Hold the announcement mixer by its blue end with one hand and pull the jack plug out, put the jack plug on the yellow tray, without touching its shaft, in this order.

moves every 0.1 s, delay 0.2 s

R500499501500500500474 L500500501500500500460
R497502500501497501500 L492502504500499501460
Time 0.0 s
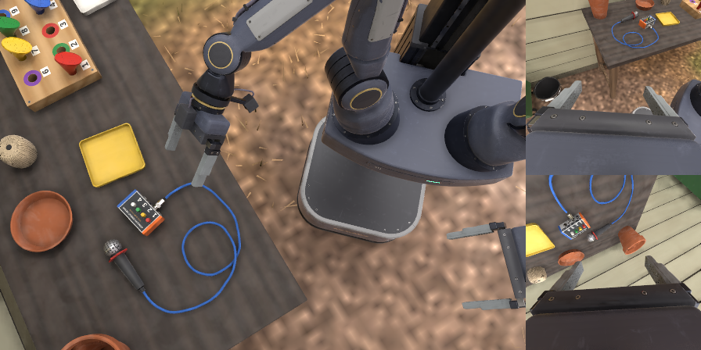C576 R460695310459562433555458428110e546620376 L585694261422562489490504599110e671623325

R493506499502492502500 L478506509500497502460
R488510499504487503500 L464510514500496502500
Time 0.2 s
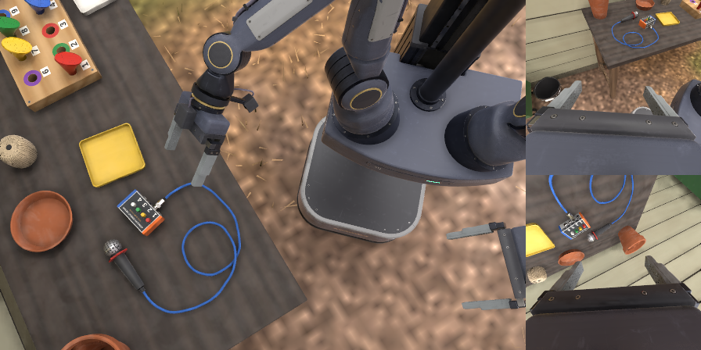C576 R459695309460562433556459428110e545620376 L584694261422562489489504599110e670623324

R485512499505485504500 L457512517500495503460
R483513498505484504500 L453512518500494504460
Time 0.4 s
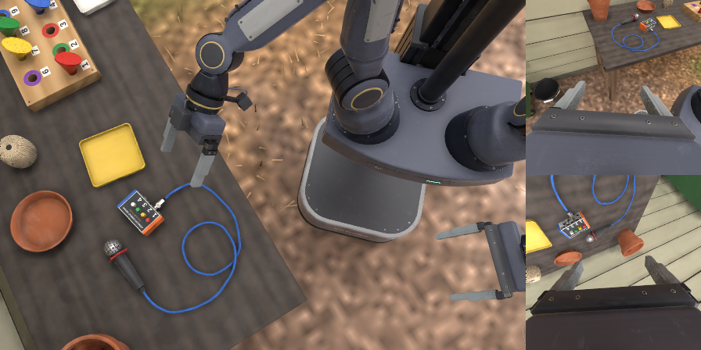C576 R457697309465563431564462433099e539620375 L576697264422561487486504599083e668623322

R483513499505483505500 L452513518500494504463
R487510500504486504500 L462511515500495503500
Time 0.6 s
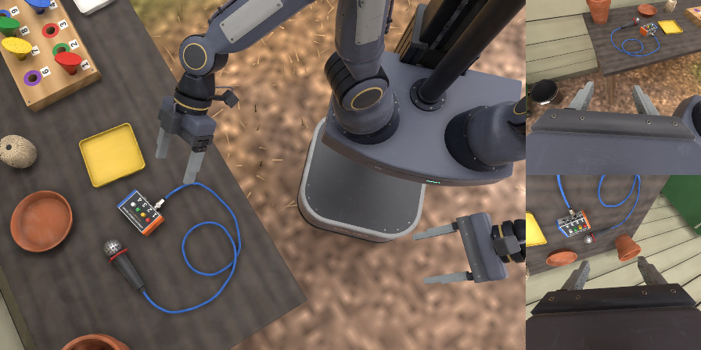C576 R453700309472565430573467440084e532621373 L565699268421558483482503598054e664623318

R493506500503491502500 L476507510500497502500
R496503500502494502500 L486502506500498502500e494504484
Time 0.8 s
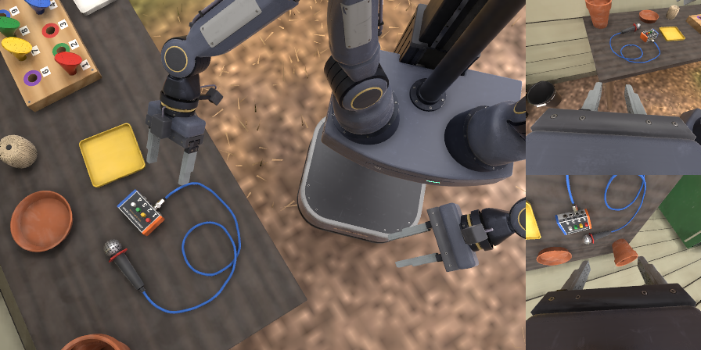C576 R449703308478567429580471448084e526622371 L556702271420557480478503598031e660623312

R497502500501495502500 L488502505e493503488
R496503501501496501500 L488505507500499501500
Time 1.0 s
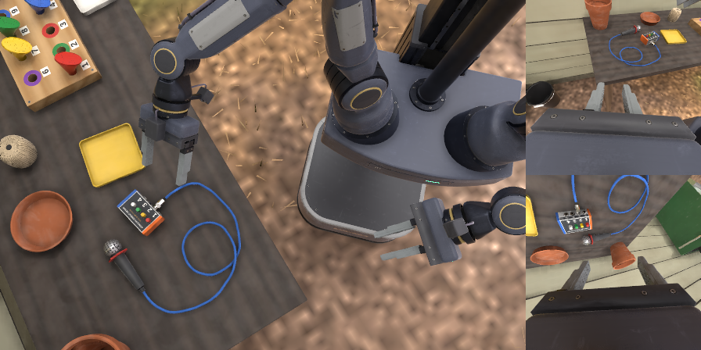C576 R448704308481568429583473451084e523622370 L553703273420556479477502597031e658624308

R496503501502496501500 L487504507500499501500e478495509
R496503501502495502500 L487502506500498502500e474493513
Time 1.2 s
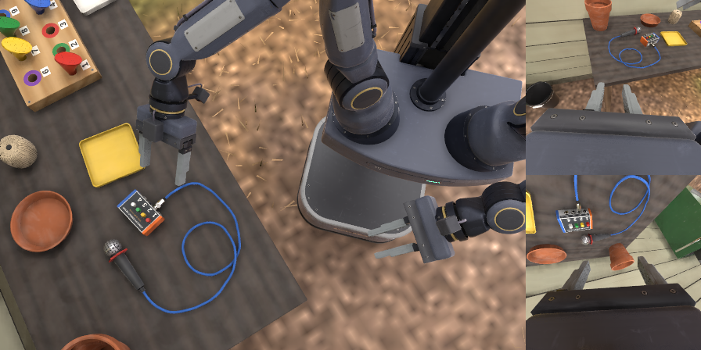C576 R447705308482568429585474454084e521623369 L550705274420556479476502597031e655624307

R495504500502494502500 L483503507500497502500e469494515
R492506500503491502500 L476506510500497502500e459495518
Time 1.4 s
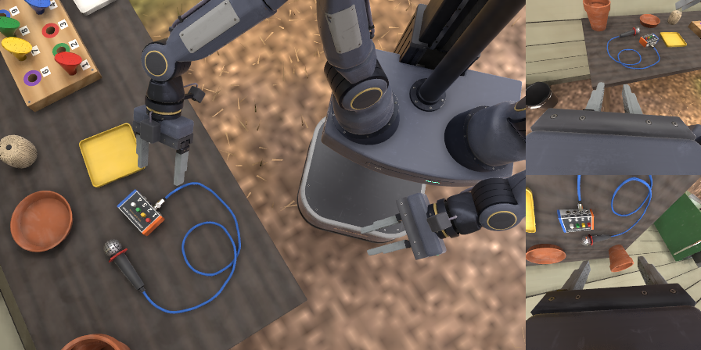C576 R446706308484569429587476457084e519624368 L547705275419555478475502597031e650623310

R490508500503489503500 L470508512500496502500e451497522
R487510500504487504500 L464510514500495502500e445501528
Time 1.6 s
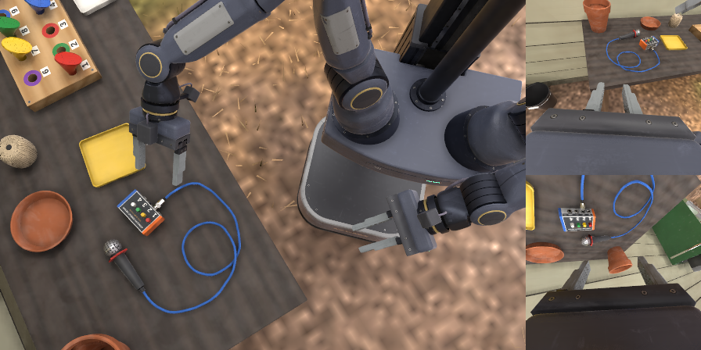C576 R444707308488571430590478462084e516625367 L541707277419554477473501596031e641622314

R486512499505484504500 L458513517500495502500e438507536
R485513499505483504500 L454514519500496500500e439513540
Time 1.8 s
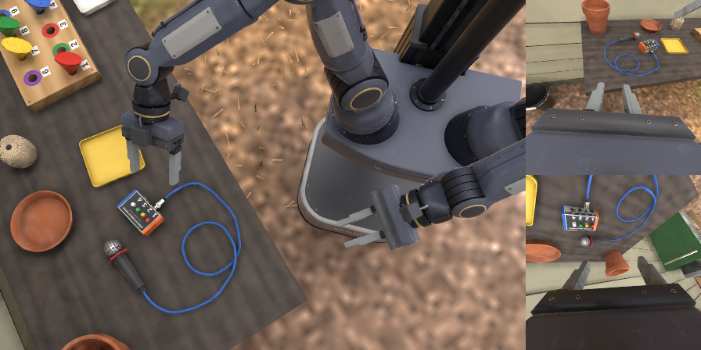C576 R441710308492572431594482470084e511627365 L533709280419553474469501595031e629622320

R484513500505483505500 L453514520501498499500e444517540
R484512500505483505500 L454514520501499498500e452521534
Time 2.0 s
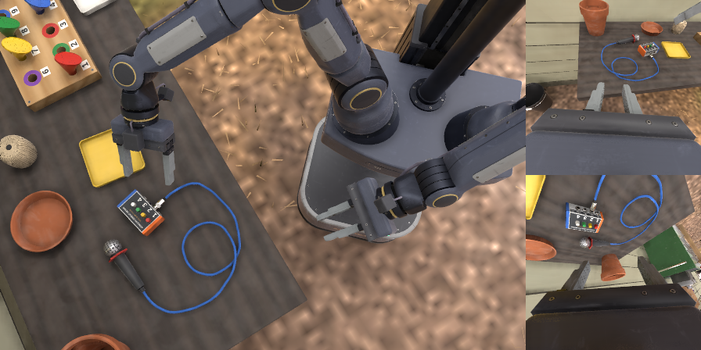C576 R437714307501575434598486485084e504630363 L520713285420553471466500594031e616624328

R484512500506483505500 L453515521502499496500e459522524
R484513501506483505500 L454516521502499495500e466522512
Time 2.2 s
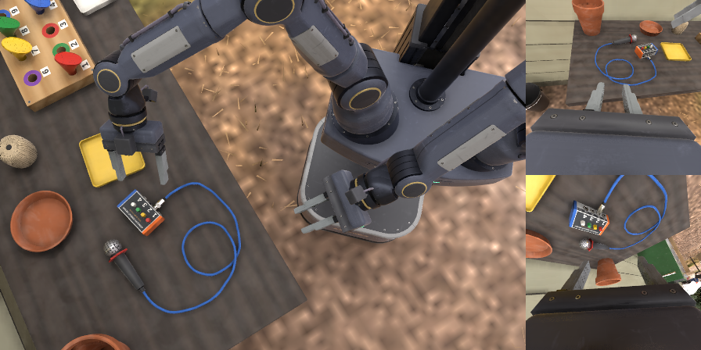C576 R434716307505578437599490495084e499634361 L512716288421555471466500594031e605629336

R484514500506482505500 L453516521502500495500e469522499
R484514500505483504500 L454515519502500495500
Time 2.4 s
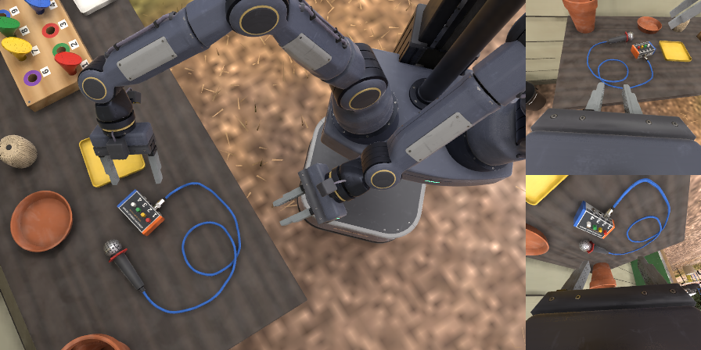C576 R430719307510581442599493508084e493638358 L501720293424558472465500594031e597633338

R484514500505483504500 L454515519502500495500
R484515501506483505500 L454517520502500495500
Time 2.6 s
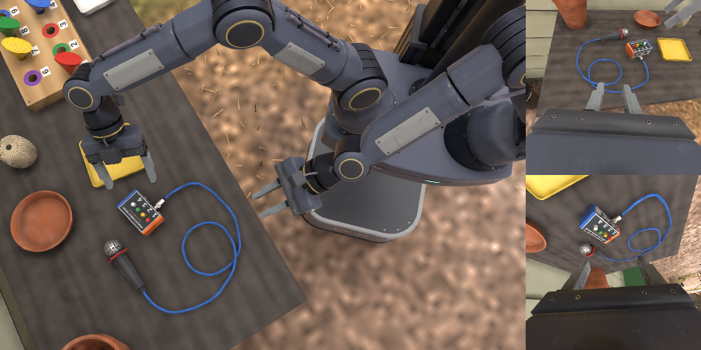C576 R426722307515583447598495521084e488643356 L491723297426562473465500594031e591638336

R485516501505483505500 L456519519502500495500e470534481
R486517500505483505500 L459522516502500495500e469540485
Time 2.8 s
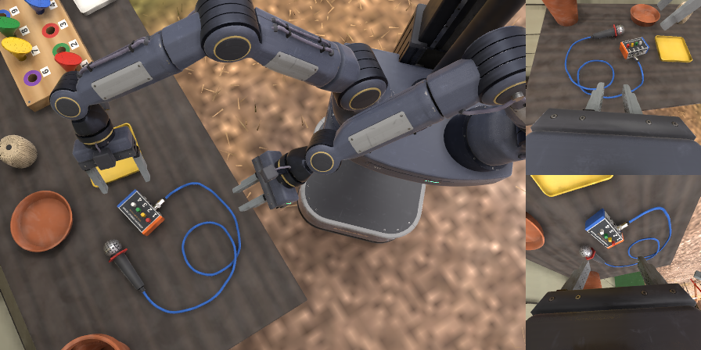C576 R422726307519586453594498534084e483649353 L480727301429565473465500594031e585644330

R486519500506483505500 L461527514502500495500
R488520500506483505500 L471529509502500496500
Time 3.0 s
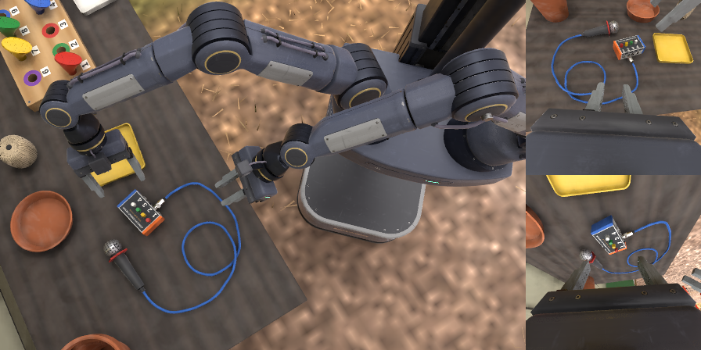C576 R418730307522589459589499546084e479655350 L470732305432568474465500594031e578653327

R491522500505484504500 L484528503e482534488
R495524500504486504500 L493521500500501499500e489523491
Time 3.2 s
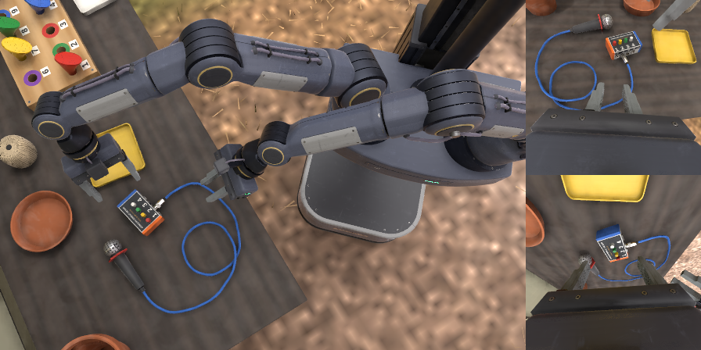C576 R415734307523591466582500557084e476661347 L463739307435571475465500594031e572662325

R500525499503489503500 L498508499
R503519499502492502500 L501500501
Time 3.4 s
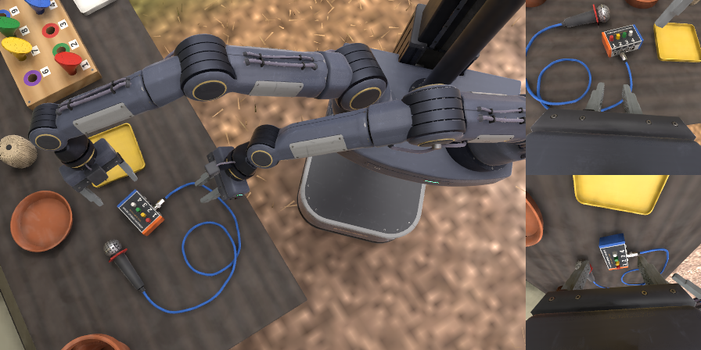C576 R414740307525593472575500566084e473667345 L461744307435572475465500594031e570667323

R503509500
R502501501501500501500
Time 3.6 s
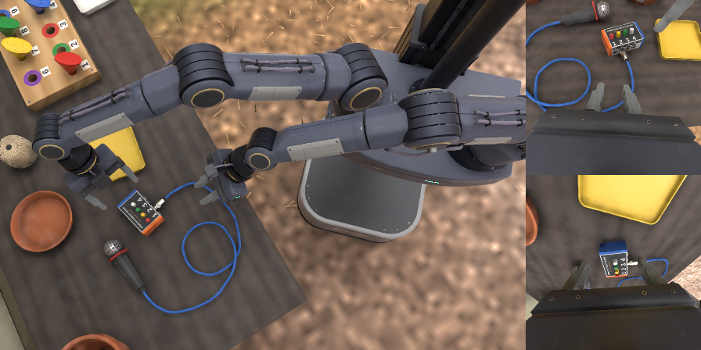C576 R414745306525594475571500571084e472669343 L461745307435572476465501594031e570667323

hold
R501498500
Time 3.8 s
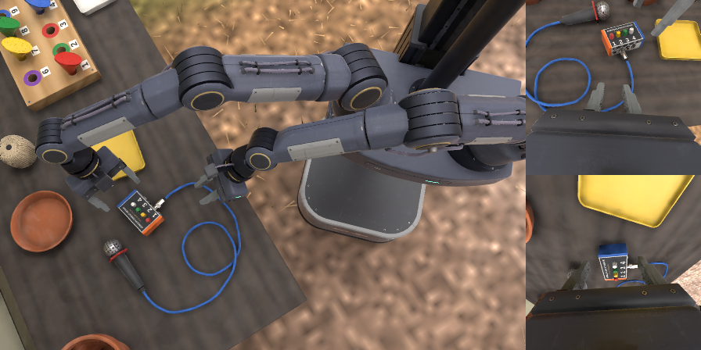C576 R414746307525594476570500571084e473669343 L461745307435572476465500594031e570667323

hold
hold
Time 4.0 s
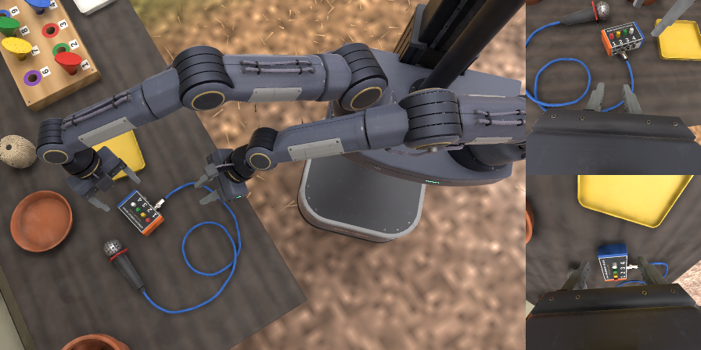C576 R414745306524594476570500571084e473669343 L461745307435572476465500594031e570667323

L502499501
hold
L502498501
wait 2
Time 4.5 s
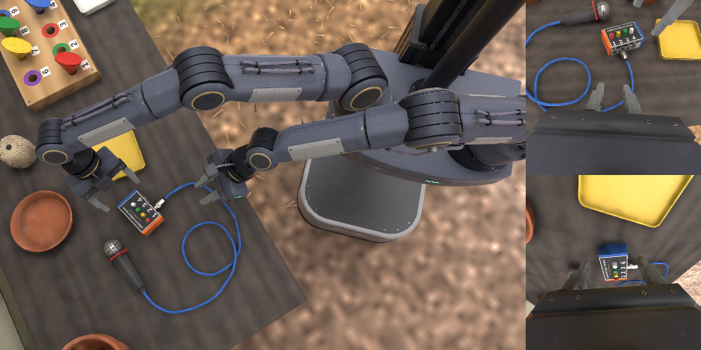C576 R414745306524594476571500571084e473669343 L461745307435572476465500594031e570667323

R503509499
R505519498
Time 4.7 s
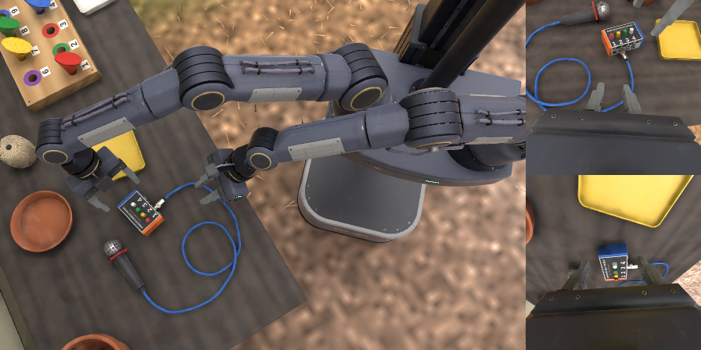C576 R414745306524594476571500571084e473669343 L461744307435572476465500594031e570667323

R505523497
R505522497
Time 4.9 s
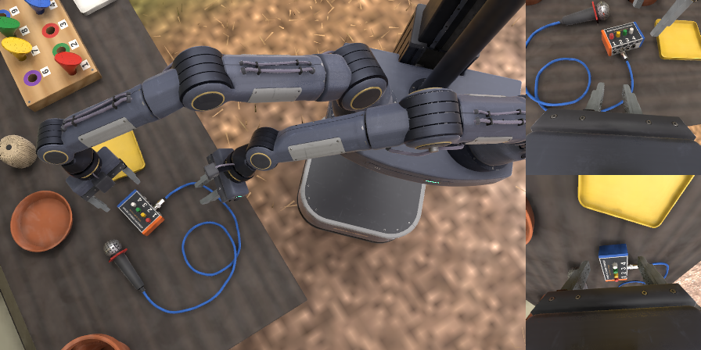C576 R415748306524594476571500571084e472670342 L461744307435572476465500594031e570667323

R504517498
R504513499
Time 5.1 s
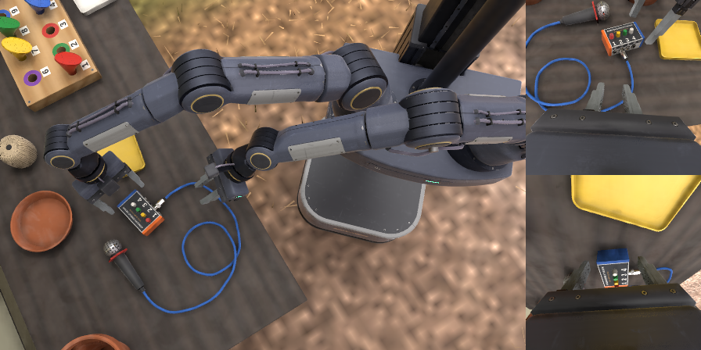C576 R415754305524594476571500571084e472672342 L461744307435572476465500594031e570667323

R502506500
hold
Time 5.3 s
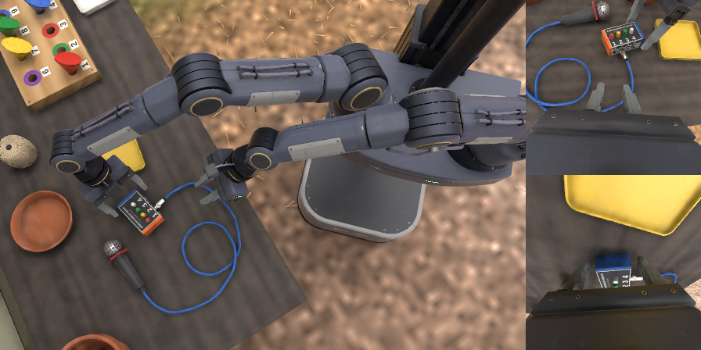C576 R416757305525594476570500571084e471673341 L461744307435572476465500594031e570667323

R501499501
R501499501500500500460
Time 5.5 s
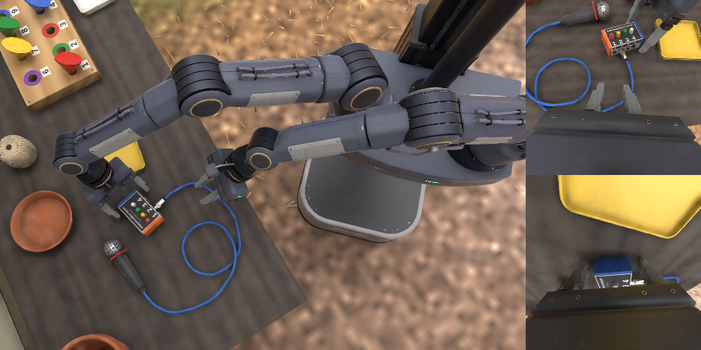C576 R416759304524594476570500571084e471673341 L461744307435572476465500594031e570667323

R501499501500500500460
R501499500500500500460
hold
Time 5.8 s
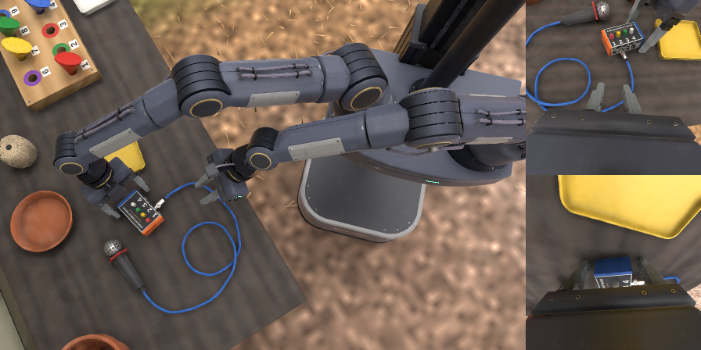C576 R416759304525594476570500571084e471674341 L461744307435572476465500594031e570667323

R502498501500500500460
R502498501500500500460
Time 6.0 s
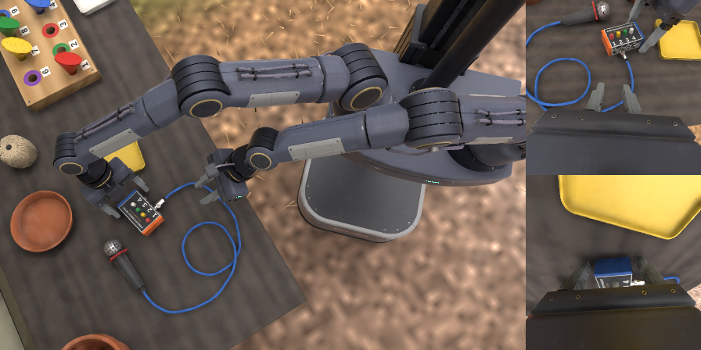C576 R416759304525594476570500571069e471674341 L461744307435572476465500594031e570667323

R501498501500500501490
R501498501500500501490
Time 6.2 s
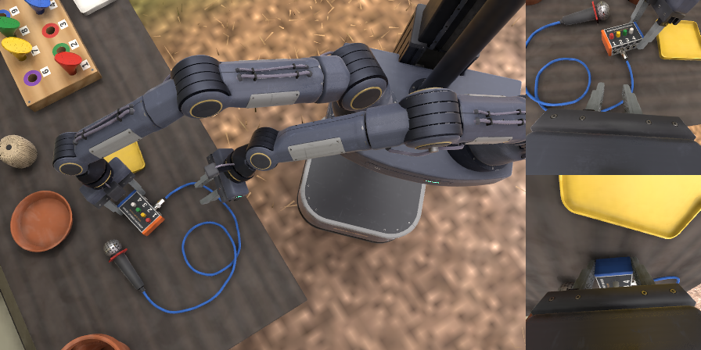C576 R416759304525594476571499571060e471673341 L461744307435572476465500594031e570667323

R501499501500500500490
hold
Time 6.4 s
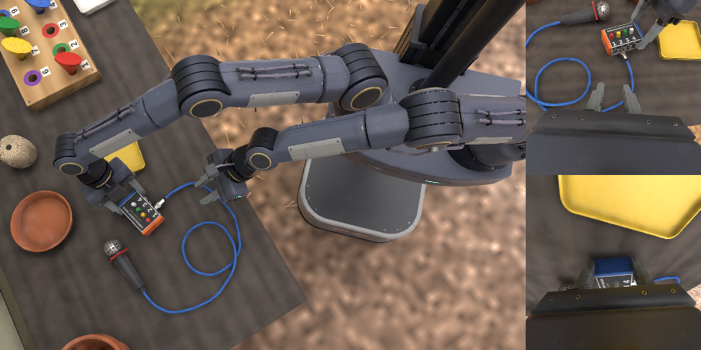C576 R416759304524594476571500571060e471673341 L461744307435572476465500594031e570667323

hold
hold
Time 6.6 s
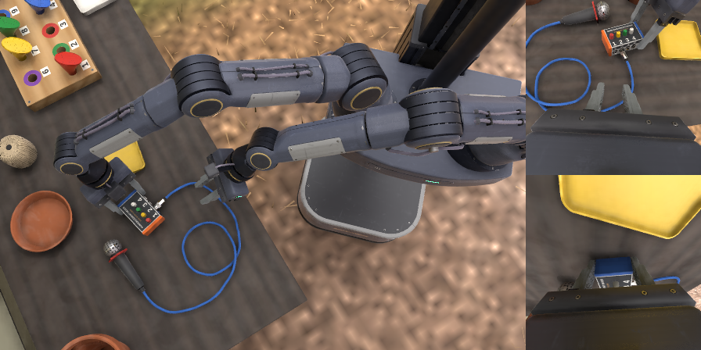C576 R416759304525594476571500571060e471673341 L461744307435572476465500594031e570667323

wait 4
R502498501
R502497502
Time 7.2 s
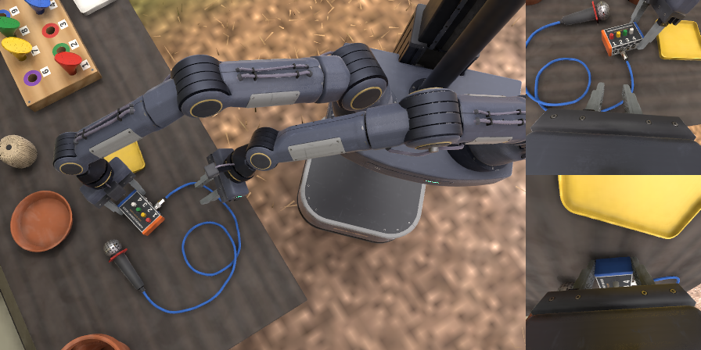C576 R416759304525594476571500571060e471673341 L461744307435572476465500594031e570667323

hold
hold
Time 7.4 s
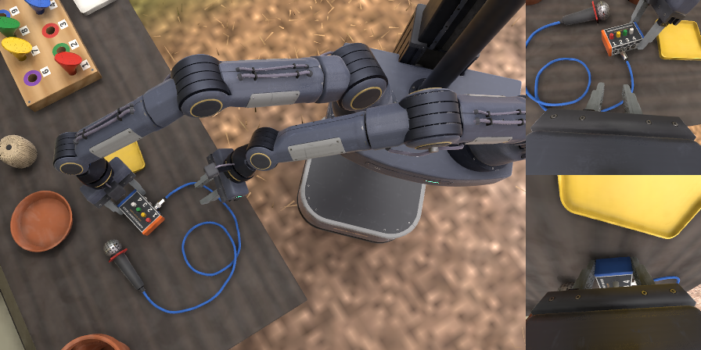C576 R416759305524594476571500571060e471673341 L461745307435572476465500594031e570667323

hold
R509493503499503500500
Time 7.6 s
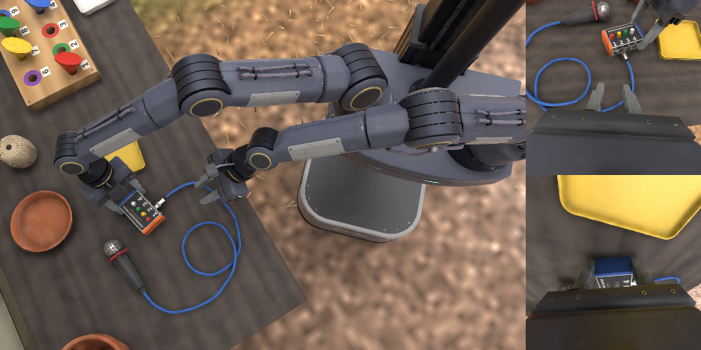C576 R416759305524594477571500571060e471673341 L461744307435572476465500594031e570667323

R517489506499506500500
R523490508499510500500
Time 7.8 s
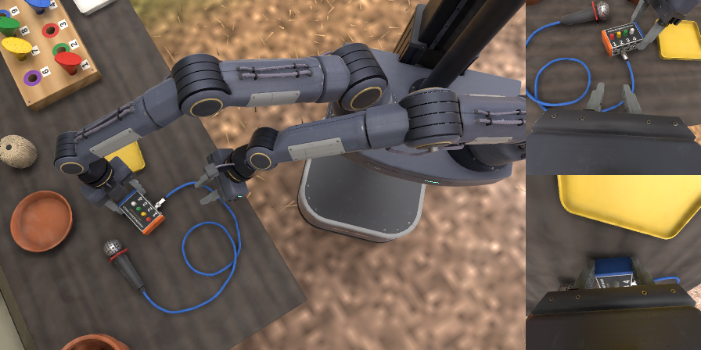C576 R417758305524594476572500570060e472670342 L461745307435572476465500594031e570667323

R527493510500514499500
R529496511500516499500
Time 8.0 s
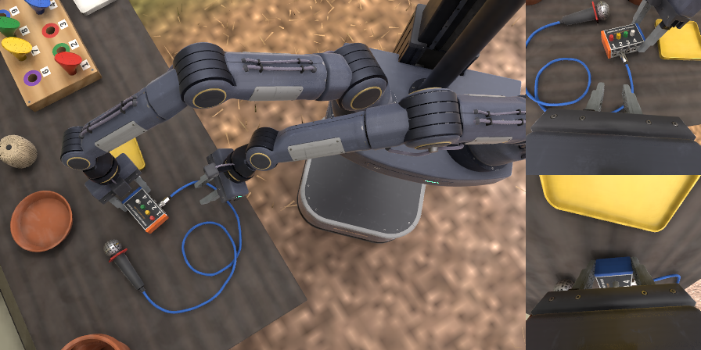C576 R422756307521594474577501564060e475663344 L461744307435572476465500594031e570667323

R530497511500516499500
R529499511500515499500
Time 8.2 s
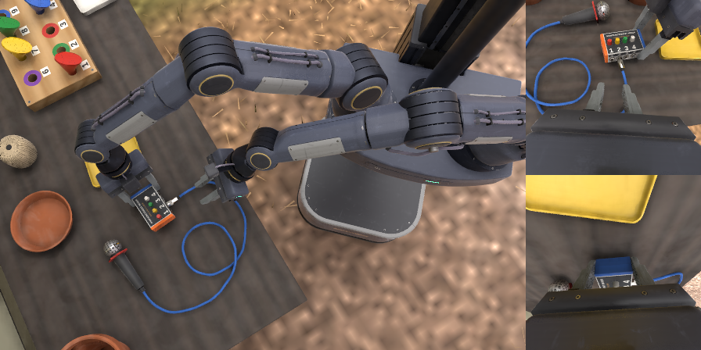C576 R428756309518594472584500554060e479656346 L461744307435572476465500594031e570667323

R525500510499513500500
R519503508499509500500
